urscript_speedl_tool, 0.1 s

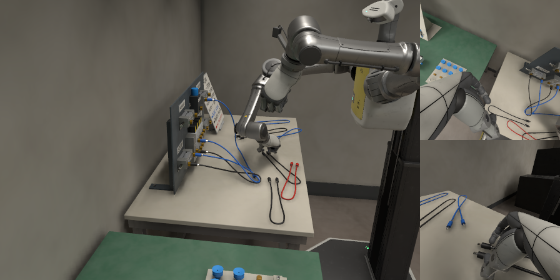R 275 726 1673, -15 83 54, 96 0 27, 12, tips 16 31 122, 18 71 124, 6 47 80, -11 44 71. L 193 296 1033, 24 66 71, 67 -64 38, 12, tips 16 -30 122, 18 -71 123, 6 -47 80, -11 -43 71. Base. Camera 759, 0 37 93, 100 0 0

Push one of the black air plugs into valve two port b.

speedl(in_tool([-0.009, -0.031, 0.063, 0.02, 0.03, -0.03]), a=5) # right
rq_move(227) # right
set_thumb([0.000, 0.000, 0.000]) # right
set_index([0.000, 0.000, 0.000]) # right
set_middle([0.000, 0.000, 0.000]) # right
set_ring([0.000, 0.000, 0.000]) # right
speedl(in_tool([0.000, 0.000, 0.000, 0.00, 0.00, 0.00]), a=5) # left
rq_move(224) # left
set_thumb([0.000, 0.000, 0.000]) # left
set_index([0.000, 0.000, 0.000]) # left
set_middle([0.000, 0.000, 0.000]) # left
set_ring([0.000, 0.000, 0.000]) # left
set_base([0.000, 0.000, 0.00])
